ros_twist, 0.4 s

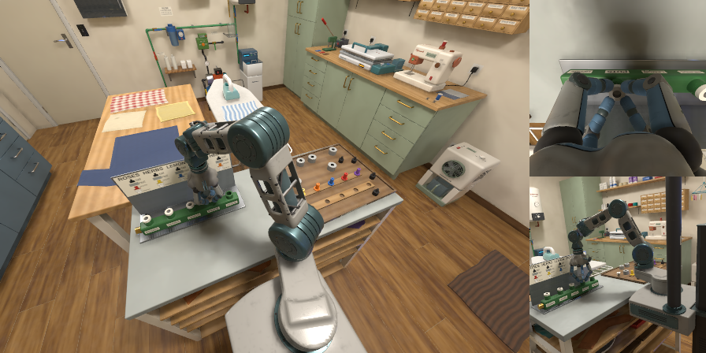R 543 147 91, 0 0 -100, 70 72 0, 23, tips 0 -23 156, 20 0 155, 0 19 155, -21 0 155. Base. Head -23 46. Camera 14 132 703, 64 -27 -72, -39 -92 0

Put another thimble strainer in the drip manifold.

twist: {linear: {x: -0.001, y: -0.002, z: 0.001}, angular: {x: 0.00, y: 0.00, z: 0.02}}
gripper: {position: 0.023}
thumb: {thumb_x: 0.000, thumb_y: -0.015, thumb_z: 0.006}
index: {index_x: 0.030, index_y: -0.001, index_z: 0.012}
middle: {middle_x: 0.000, middle_y: 0.022, middle_z: 0.011}
ring: {ring_x: -0.026, ring_y: -0.003, ring_z: 0.010}
cmd_vel: {linear: {x: 0.000, y: 0.000}, angular: {z: 0.000}}
head: {pan: 0.00, tilt: 0.00}
